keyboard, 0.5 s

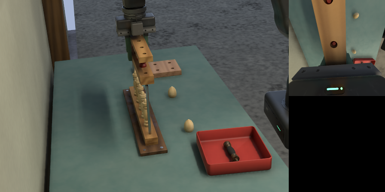R -53 516 1321, 0 100 0, 99 0 15, 37. Base. Camera 736, -3 44 90, 100 6 0

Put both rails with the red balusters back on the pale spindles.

> f8 x37
